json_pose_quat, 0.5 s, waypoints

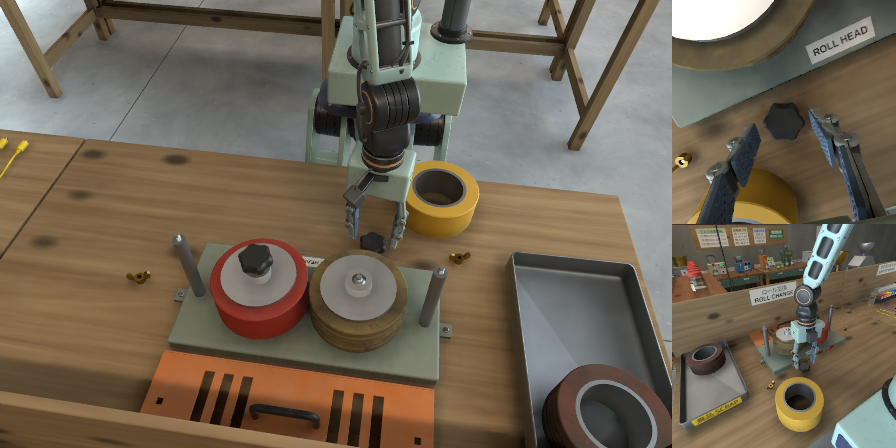R 374 24 56, 1 0 -100, -15 -99 0, 62. Base. Camera 909 30 729, -63 -9 -77, -15 99 1
{"arm": {"position": [0.374, 0.024, 0.056], "rotation": [0.000, -0.997, 0.074, -0.005], "gripper": 0.062}, "base": [0.000, 0.000, 0.000]}

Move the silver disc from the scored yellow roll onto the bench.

{"arm": {"position": [0.442, 0.017, 0.157], "rotation": [0.002, -0.928, 0.373, -0.002], "gripper": 0.053}}
